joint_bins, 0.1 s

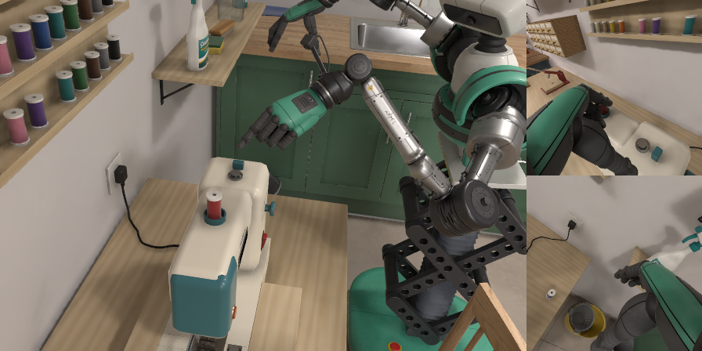R joints 122 17 -85 86 -100 91 -112, 521 27 1207, 0 0 -100, 100 0 0, 96, tips 15 -12 123, 21 106 124, 4 106 125, -13 107 122, -28 104 102. L joints 45 63 -6 112 35 -93 78, 546 442 1167, 52 -10 -85, -49 -85 -20, 70, tips 15 12 123, 15 -102 125, 6 -44 74, -10 -40 66, -21 -40 59. Torso joints 261. Camera 446 1281 1644, 9 -83 -55, -99 -15 6

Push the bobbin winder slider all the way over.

done
